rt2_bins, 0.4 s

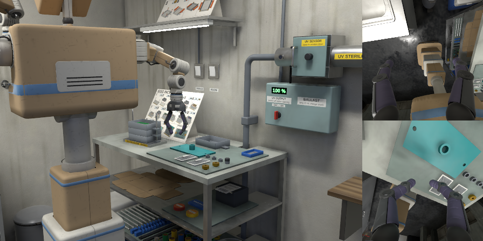R 55 -491 116, -2 5 -100, -85 -53 0, 29, tips 0 -24 146, 0 22 146. L 431 124 398, 0 0 -100, -1 -100 0, 126, tips 0 75 146, 0 -74 147. Base. Camera -1263 429 458, 80 -58 -18, -59 -81 -1

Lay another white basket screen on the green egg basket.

0 66 138 99 121 123 54 196 128 128 128 128 128 128 128 128 128 128 128 128 0 128 128 128 128 128 128 128 128 128
